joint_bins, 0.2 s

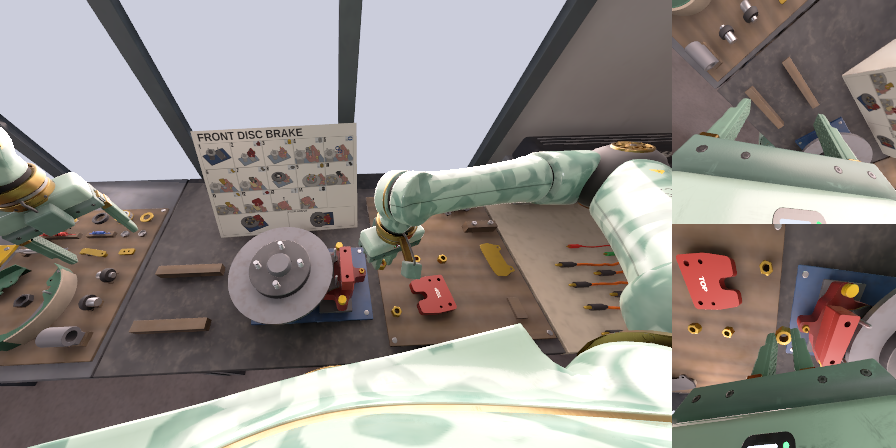R joints 78 47 -93 131 104 -104 -72, 325 -164 119, -1 1 -100, -17 98 1, 20. L joints 102 70 -98 109 125 -106 104, 430 367 220, 0 0 -100, 53 -85 0, 89. Torso joints 376. Base. Head -12 54. Camera 124 -15 575, 57 -12 -81, -21 -98 0

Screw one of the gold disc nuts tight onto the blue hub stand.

137 98 134 115 148 115 73 0 128 128 128 128 128 128 128 207 128 128 128 128 128 128
